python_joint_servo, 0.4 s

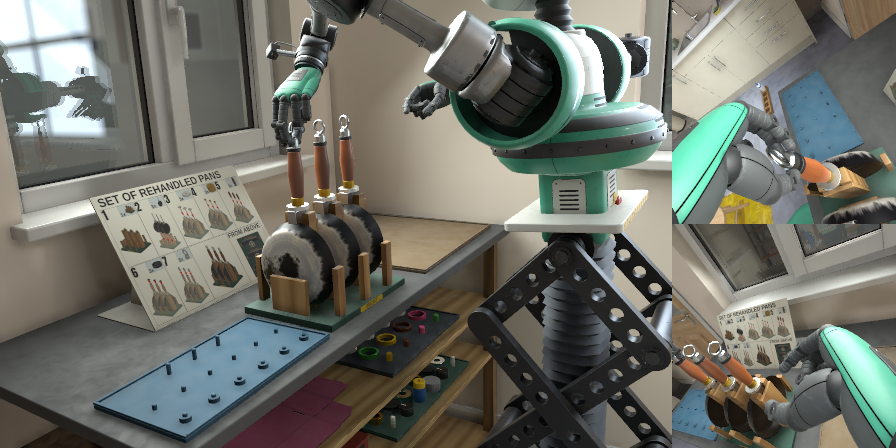R joints 76 105 -71 137 131 -25 31, 389 -183 383, 1 88 -47, 100 -2 0, 21, tips 14 22 125, 15 72 126, 6 43 74, -10 40 66, -22 39 59. L joints 135 28 -124 95 105 -108 147, 470 200 362, 0 -1 -100, 10 -100 1, 20, tips 15 -29 124, 23 -64 125, 7 -64 125, -10 -41 66, -21 -39 59. Torso joints 289. Base. Camera -275 1145 490, 55 -80 -25, -83 -56 -6
right.servo_j([1.330, 1.835, -1.236, 2.389, 2.293, -0.438, 0.547])
right.gripper.move(0.021)
right.move_thumb(0.014, 0.022, 0.125)
right.move_index(0.015, 0.072, 0.126)
right.move_middle(0.006, 0.043, 0.074)
right.move_ring(-0.010, 0.040, 0.066)
right.move_little(-0.022, 0.039, 0.059)
left.servo_j([2.363, 0.493, -2.163, 1.665, 1.837, -1.894, 2.567])
left.gripper.move(0.020)
left.move_thumb(0.015, -0.029, 0.124)
left.move_index(0.023, -0.064, 0.125)
left.move_middle(0.007, -0.064, 0.125)
left.move_ring(-0.010, -0.041, 0.066)
left.move_little(-0.021, -0.039, 0.059)
torso.move(0.289)
base.move(0.000, 0.000, 0.000)

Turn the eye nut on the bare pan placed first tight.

right.servo_j([1.330, 1.834, -1.235, 2.389, 2.292, -0.438, 0.549])
right.move_little(-0.021, 0.040, 0.059)
left.servo_j([2.363, 0.494, -2.162, 1.666, 1.835, -1.894, 2.564])
left.gripper.move(0.001)
left.move_thumb(0.016, -0.038, 0.122)
left.move_index(0.023, -0.060, 0.124)
left.move_middle(0.006, -0.059, 0.124)
left.move_ring(-0.010, -0.040, 0.064)
left.move_little(-0.021, -0.039, 0.058)
